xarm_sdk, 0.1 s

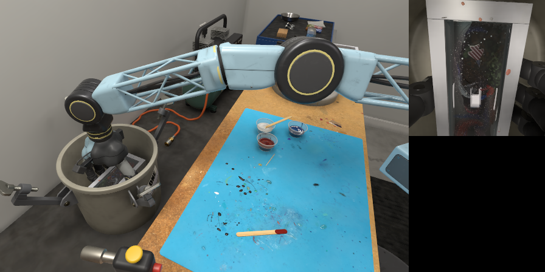R 489 846 818, 0 -1 -100, 73 69 0, 74, tips 0 -52 176, 30 46 178, 0 46 178, -30 46 178. Camera -38 775 1395, 71 -29 -64, -35 -94 3
arm.set_servo_cartesian([488.6, 846.3, 818.4, -179.7, 0.3, 133.4])
arm.set_gripper_position(415)
arm.move_thumb(0.0, -52.0, 175.7)
arm.move_index(30.3, 45.6, 178.2)
arm.move_middle(0.0, 45.7, 178.2)
arm.move_ring(-30.3, 45.7, 177.9)

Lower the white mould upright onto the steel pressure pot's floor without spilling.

arm.set_servo_cartesian([487.8, 845.8, 802.3, -180.0, 0.2, 133.4])
arm.set_gripper_position(332)
arm.move_thumb(0.0, -27.8, 171.8)
arm.move_index(30.3, 30.9, 176.1)
arm.move_middle(0.0, 31.0, 176.1)
arm.move_ring(-30.3, 31.0, 175.9)
